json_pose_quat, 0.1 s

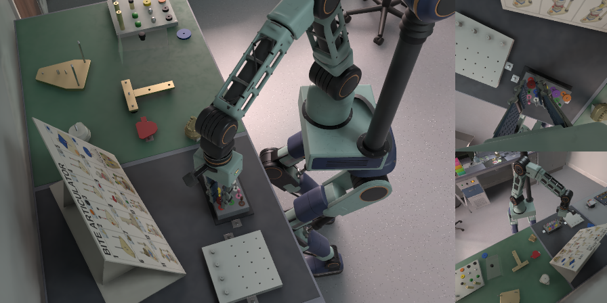R 350 333 77, 0 0 -100, 84 -54 0, 21. Base. Camera 325 976 1138, 0 -60 -80, -100 1 -1
{"arm": {"position": [0.350, 0.333, 0.077], "rotation": [0.000, 0.878, 0.478, 0.001], "gripper": 0.021}, "base": [0.000, 0.000, 0.000]}

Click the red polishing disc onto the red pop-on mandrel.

{"arm": {"position": [0.350, 0.333, 0.075], "rotation": [0.000, 0.876, 0.482, 0.001], "gripper": 0.012}}
